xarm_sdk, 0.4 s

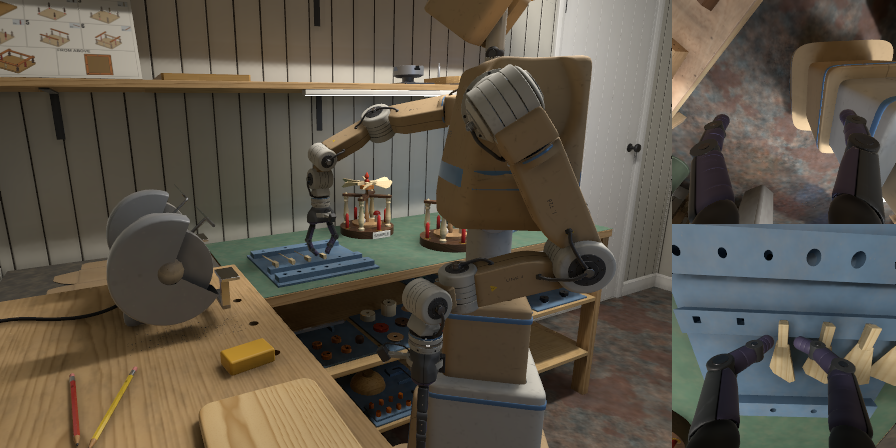R 481 -308 829, 0 0 -100, 77 64 0, 23, tips 0 -20 146, 0 19 147. L 130 290 705, 0 0 -100, 0 -100 0, 126, tips 0 75 146, 0 -74 147. Base. Camera 116 1037 1263, 22 -94 -24, -97 -23 -1
right.set_servo_cartesian([481.0, -307.6, 828.6, -180.0, -0.1, 130.0])
right.set_gripper_position(153)
right.move_thumb(0.0, -20.0, 145.7)
right.move_index(0.0, 19.4, 146.7)
left.set_servo_cartesian([130.2, 290.4, 704.5, -179.9, 0.1, 0.0])
left.set_gripper_position(850)
left.move_thumb(0.0, 74.6, 146.0)
left.move_index(0.0, -74.1, 146.5)
base.move(0.0, 0.0, 0.0)

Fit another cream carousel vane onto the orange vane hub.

right.set_servo_cartesian([480.7, -307.7, 820.4, -180.1, 0.0, 130.0])
right.set_gripper_position(144)
right.move_thumb(0.0, -18.0, 145.7)
right.move_index(0.0, 16.9, 146.6)
left.set_servo_cartesian([130.2, 290.6, 704.4, -179.9, 0.1, 0.0])
